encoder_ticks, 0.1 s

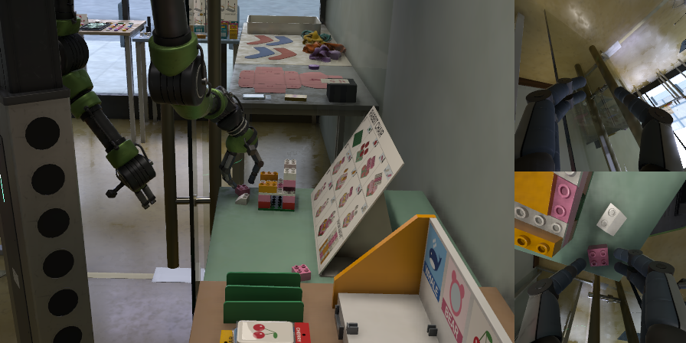R joints -44 8 65 -40 -53 -108, 446 51 802, 0 0 -100, -99 16 0, 40, tips 0 -29 146, 12 27 146, -12 28 146. L joints -56 -14 54 -44 -100 1, 242 270 724, 43 46 -78, -19 89 42, 41, tips 0 29 145, 12 -28 147, -12 -28 147. Torso joints 785. Base. Camera -406 -1196 1436, 54 75 -37, 81 -58 2
1550,2144,2783,1596,1440,816,40,0,-29,146,12,27,146,-12,28,146,1415,1893,2663,1542,913,2057,41,0,29,145,12,-28,147,-12,-28,147,785,0,0,2048

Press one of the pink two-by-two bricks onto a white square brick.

1552,2149,2772,1594,1447,816,40,0,-29,146,12,27,146,-12,28,146,1415,1893,2663,1542,913,2057,41,0,29,146,12,-29,146,-12,-29,146,785,0,0,2048
